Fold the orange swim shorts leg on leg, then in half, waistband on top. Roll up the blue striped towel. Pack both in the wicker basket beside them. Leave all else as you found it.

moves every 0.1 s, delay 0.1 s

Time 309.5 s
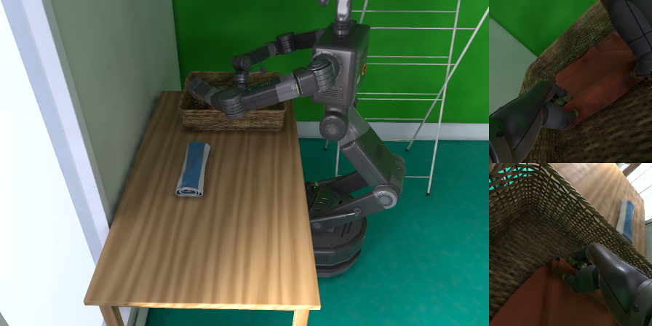C538 R498757677500597525497525403002t519540623i526558626m504557625r487554623l473553610e551701743 L452757679501599511497511401003t518459623i521440626m504442625r487446622l472446609e490695586

R501502496504500499500 L501502497496500500500
R501503494505500499500 L501503496494500500500
R501504493505500500500e491495491 L500503495494500501500
R501503494505500500500 L500503495494500501500
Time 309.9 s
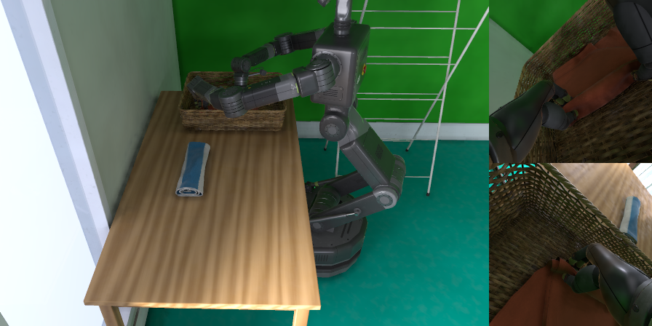C538 R498758676502595530496530405002t519540623i526558626m505557625r487554623l473553610e549701740 L452758677500600504496504400003t518459623i521440626m504442625r487446622l472446609e489694587

R502502495504500500500t500527487i494481492m500491496 L501502496495500500500t501475488i499519493
Rt498517493i495487495m500494498r500499499l499502500 L501500498497500500500t499484493i499514495m500506497r500500499l500498500e498494504
R501500498t497501500i497497498m500501500r500505499l500505500 L501499499497500500500t497500499i499504498m500500499r500495500l500494500
Rt497494501i499501499m500503500r500507499l501506500 L501499499t497507501i499500499m500498500r500494500
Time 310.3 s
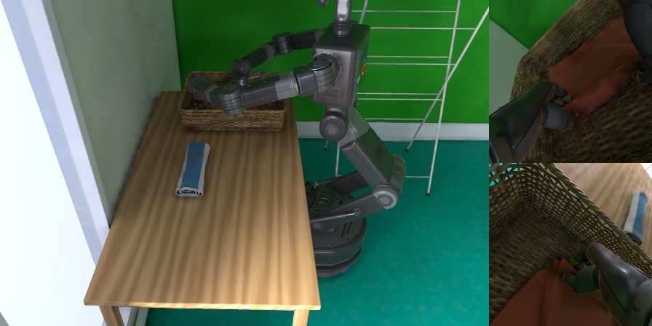C538 R498759674501594535497535406003t517540623i522559626m504557625r487554622l473554610e546699738 L452759676500600499496499400004t518460623i522441626m504442625r487445622l472445609e488692588

R501498498t497493501i499502499m500504500r501507499l499508500 L501499499497500500500t497508501i499498499m500496500r501493500l500492500
Rt498491501i499504500m499505500r501506500l499508500 L501498499t497508501i499496500m500495500r501494500l500493500
R501497499i500504500r500504500 L501497500498500501500t498507501i499495500m500495500r500495500l500494500
R501498499t500494500i500505500m500505500r500505500l500506500 L502498499497500501500t498507500i500495500m500495500r500496500l500495500
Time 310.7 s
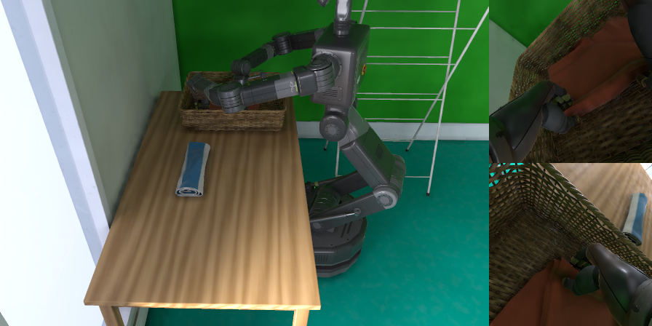C538 R498759673501594534497534406016t515531625i521562626m504562625r488563621l472564610e546699737 L452759675500600495496495400018t515470624i521438625m504437625r488437622l472436609e488691589

R501498498t500498500i500503500m500503500r500503500 L502497499497500500500t500505500r500496500l500496500
Rt500496500i500504500m500504500r500505500l500505500 L501497499498500500500i501496500m500497500r500496500l500495500
R501498499t500498500m500503500r500503500 L501498499498500500500t501502500i500496500m500497500r500496500l500495500
R501498499t500495500i500505500m500505500r500505500l500505500 L501498499497500500500t501502500i500496500m500496500r500495500l500495500
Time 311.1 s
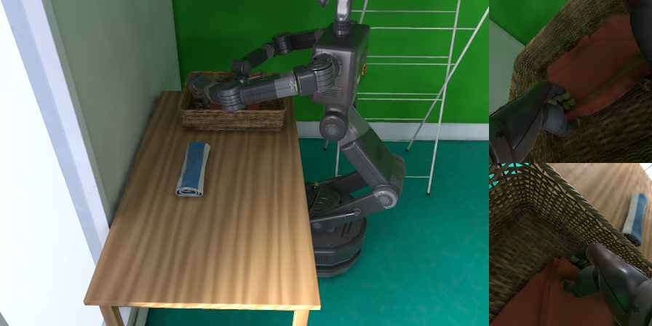C538 R498759673501594534497534406025t515526625i521567625m504567625r488568621l472570610e546699737 L452759674499600492497492400028t514476624i521432625m504432625r488432622l472430609e488689590

R501496499499500500500t501498500i500503500m500503500r500502500l500502500 L501496499497500500500t500503500i500497500m500496500
R501491498498500500500t500496500i500503500m500503500r500503500l500503499 L501491499496500500500t500502500
R501486498497500500500t500497500i500502500m500502500r500503500l500502499 L502486499494500501500t500502500i500498500m500498500r500498500l500498500
R501482498496500500500i500502500m500502500 L502482498493500501500
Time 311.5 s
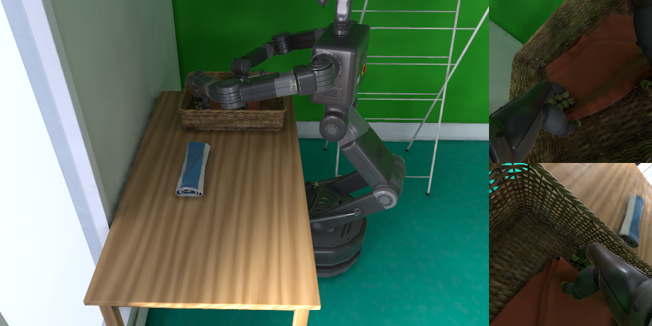C538 R498757672502595533497533406033t515523625i521571626m504571625r488571622l473573609e546699737 L452756673500599487497487401035t515478624i521429625m504428625r488428622l472426609e487688591

R501480499496500500500t500497500i500503500m500503500r500503500l500503500 L501480498494500500500t500502500i500498500m500498500r500498500l500498500
R502477499496500500500i500502500 L501477500496500500500
R501474500496500500500t500497500i500503500m500503500r500503500l500503500 L501474501t500503500i500497500m500497500r500497500l500497500
R501473502496500500500 L501472501
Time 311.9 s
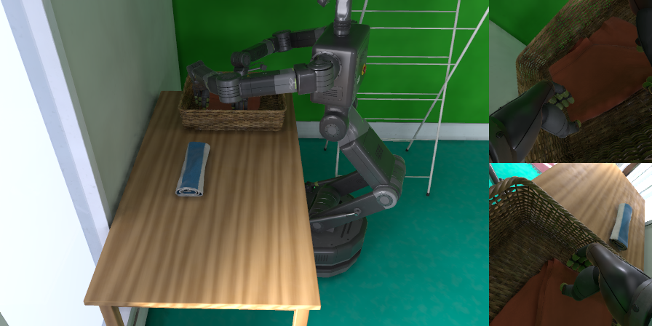C538 R498748671502596527497527404039t515520625i521574626m504574625r488575622l473577609e546697739 L452748673499598479497479402039t515480624i521427625m504426625r488426622l472424609e486682593

R501472503496500501500t500497500i500503500m500503500r500503500l500503500 L501471502t500504500i500496500m500497500r500497500l500497500e499484500
R502472504496500500500 L502472503l500498500
R501472505496500500500t501497500i500503500m500503500r500503500l500503500 L502472505501500500500t500504500i500497500m500497500r500497500l500497500
R501474506497500500500t501497500 L501473506502500500500
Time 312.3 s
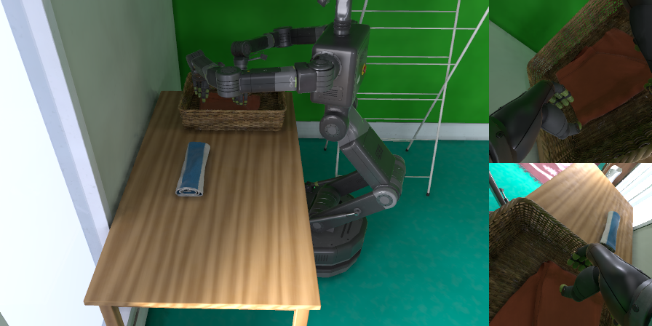C538 R498737672501598521496521402045t514517625i521577626m504577626r488578622l473580609e546693742 L452737673499598479497479402046t515484624i521423625m504423625r488422622l472420609e486676592

R501475507498500500500t500497500i500503500m500503500r500503500l500503500 L501475506502500500500t500503500i500497500m500497500r500497500l500497500
R501476508498500500500t500497500 L501477507503500500500
R502480508t500497500i500503500m500503500r500503500l500503500 L502480507503500499500t501502500i500497500m500497500r500497500l500497500
R501483507499500500500e501490505 L502482506503500500500
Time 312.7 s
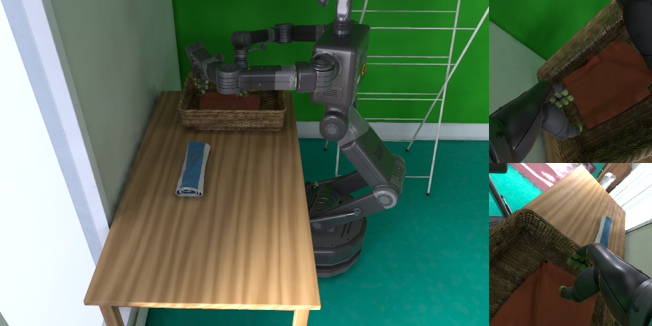C538 R498727675501598518497518402052t515513625i521580626m504580626r487581622l473583609e547689744 L452727676499599483497483401052t514487624i521420625m504420625r488419622l472417609e486672592

R501487505r500501500 L501486505502500500500
Lt500501500
hold
hold
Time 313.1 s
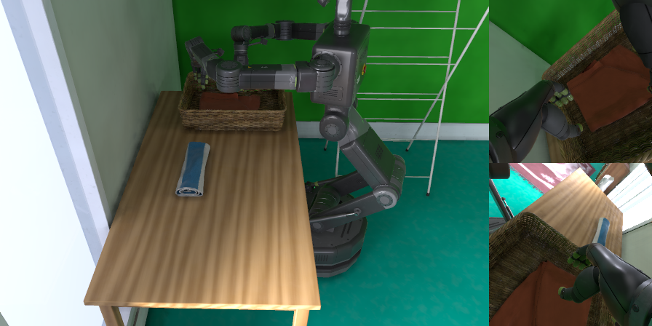C538 R498723676501598517497517402055t515512625i521582626m504582626r487582622l473584609e548686746 L452723678499599486497486401055t515488624i521418625m504418625r488418622l472415609e486671593

hold
hold
R502499501
L502499501
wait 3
R501497505500501500500 L501497493501497500500t500501500i500499500m500499500r500499500
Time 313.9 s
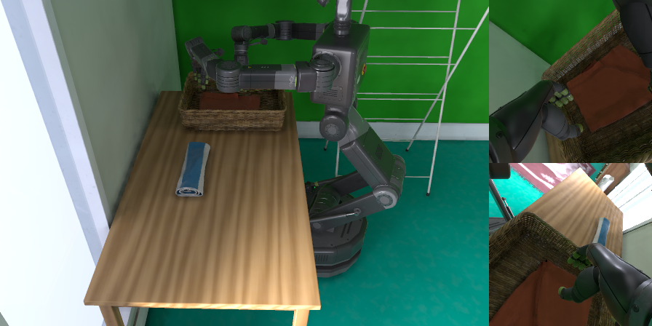C538 R498723676501598517497517402055t515512625i521582626m504582626r487582622l473584609e548686746 L453723678499599486497486401055t515488624i521418625m504418625r488418622l472415609e486671593

R502494511499501500500 L500495486501494500500t500502500i500498500m500498500r500498500l500498500e502495482
R503491515499501500500 L500492480502492500500e502493476
R503490516499501500500 L500491478502491500500t500503500i500498500m500498500r500498500l500498500
R502489518499501500500 L500492475502490500500t500502500m500498500
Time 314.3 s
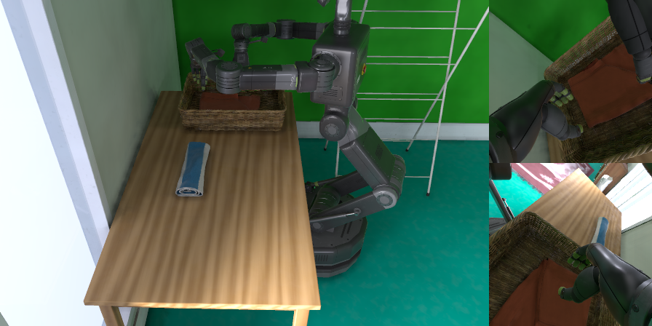C538 R498721680501599517495517401055t515512625i521582626m504582626r487582622l473584609e550686749 L452722673500599487504487401058t515489624i521417625m504417625r487416622l472414609e486669587

R502488520499502501500 L499492473502489501500t500502500i500498500m500498500r500498500l500498500
R503488523 L499493471502488501500t500502500i500498500m500498500r500498500
R504488524499502500500 L500494469502487500500t500503500i500497500m500498500r500497500l500498500
R503489526499502500500 L500496468502486500500t500503500m500497500r500497500l501498499
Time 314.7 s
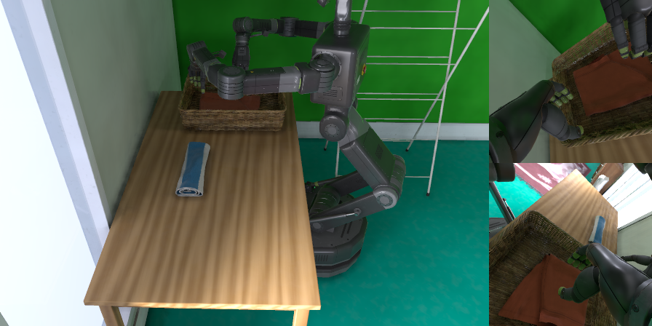C538 R499717688501599515493515401055t515512625i521582626m504582626r487582622l473584609e554684754 L452719662501600490519490402062t515492625i521415625m504414625r487414622l472411609e489668574

R503491528499503500500 L499498466502485501500i500498500e513496467
R504492529499503500500 L499499464502484501500t500503500i500497500m500497500r500497500l500497499
R504493530499503500500 L499500463502484501500l499496499
R504494532499503500500e515494513 L500501462502484501500t500503500i500497500m500497500r500497500l499495498
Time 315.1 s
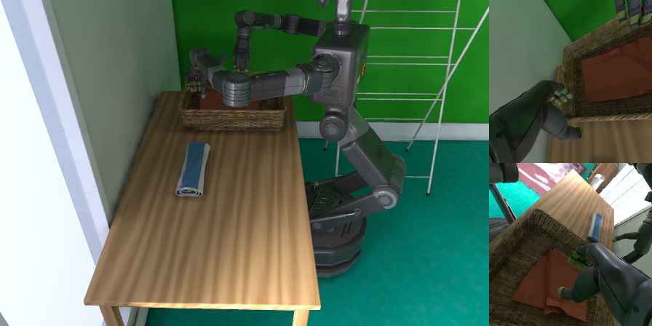C538 R500713699501599514490514401055t515512625i521582626m504582626r487582622l473584609e559684759 L451718648502600494540494408068t515495625i521412625m504411625r487411622l473412609e494667559

R504495532499503500500 L500501462502483501500
R504495533499504500500 L499501460503483502500t500503500i500497500m500497500r500497500l500496499
R505496534499504500500 L499502460502483502500
R505496534500504500500 L500503461502483502500t500504500i500496500m500496500r500497500l499495498
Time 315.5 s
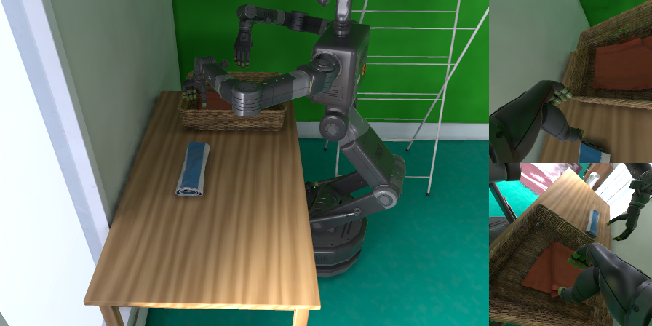C538 R501711713502599512485512402055t515512625i521582626m504582626r487582622l473584609e567682765 L450719632501600499561498421074t515498625i521408625m504408625r487408622l473409608e503668545

R504495534500504500500 L500503462502482502500i500498500
R504496534499504500500 L499503463501482502500t500504500i500497500m500496500r500496500l500497499
R505496534499504500500 L499503464501483502500i500497500
R505497533499504500500 L500504465501483502500t500503500i500496500m500497500r500496499l500497499
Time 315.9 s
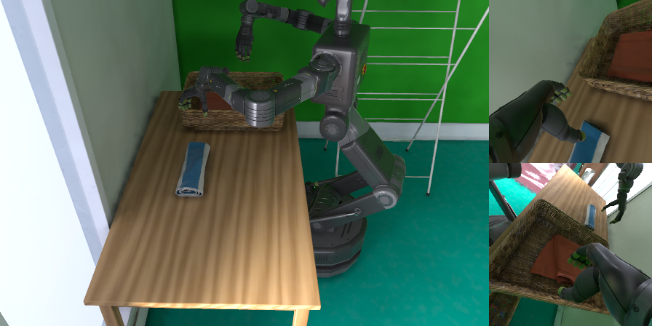C538 R503710727503599511479511403055t515512625i521582626m504582626r487582622l473584609e573682769 L449721616498600501579502439083t515502625i521405625m504404625r487404622l472403606e512670534

R505496533500504500500 L500505466501484502500t500502500
R504497532500504501500 L500507468500484502500t500503500i500497500m500497500r500497500l500497499
R504497530500504501500e511495506 L500509470500485501500m500497500
R505498529500504500500e510495505 L500513472500486501500t500503499i500498500m500496500r500497500l500498499
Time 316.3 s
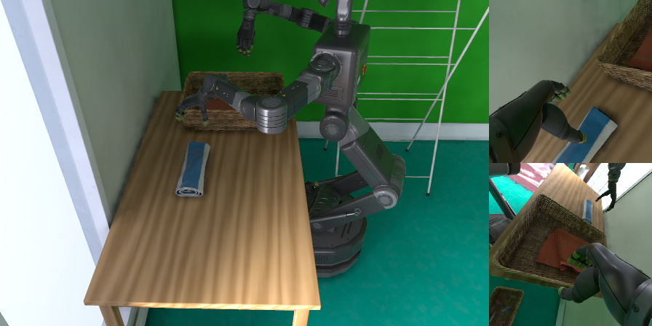C538 R504709739503600509474510404055t515512625i521582626m504582626r487582622l473584609e578681772 L448723603495600502590506457089t515505624i521401625m504402625r487401621l472401605e521671528

R504497528500504500500e509496504 L500516474500486501500i500498500
R504498526499504500500 L500518477500487501500t500503499i500497500m500497500r500497500l500497498
R504499523499504500500 L500520479500488501500t500502500i500499500m500499500
R503499521500503500500 L500519481500489502500t500503500i500498500m500498500r500497500l500498499
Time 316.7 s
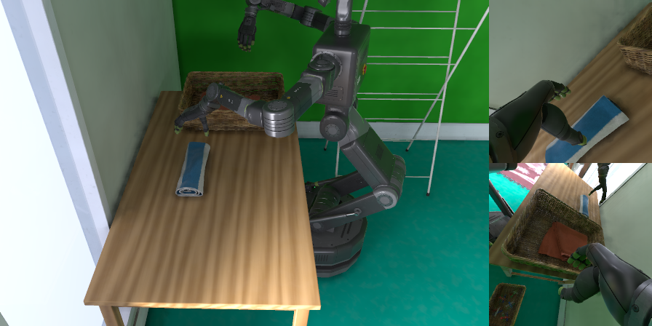C538 R506708752503600508468509406055t515512625i521582626m504582626r487582622l473584609e582680773 L448730591493600501597507479096t515509624i522397625m504397625r487397621l472399604e526673525

R503499520500503500500 L500519482500490501500t501500500i499500500m500499500r500499500
R503499518500503500500 L500517484500491501500t500502499i499498499m500497500r500498500l499496498
R503499515 L500514487500493501500t500501500i500498499
R502499509 L501507493t500501500
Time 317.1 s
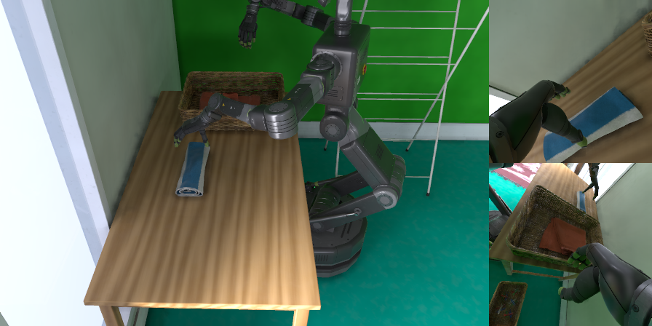C538 R507708760504600507463508407055t515512625i521582626m504582626r487582622l473584609e584679774 L447739583491600501599509493096t515511623i521397625m504395625r487394622l472397603e528673524

L501502498
hold
hold
hold
L501502500500499500500
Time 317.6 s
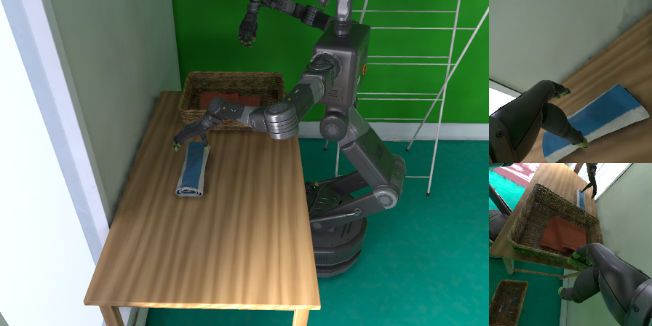C538 R507708762504600508463508407055t515512625i521582626m504582626r487582622l473584609e584679774 L447741581491600500600509496096t515512623i521398625m504394625r487393622l472396602e528673523

L501507500
L501511499
L501513499
L500515499
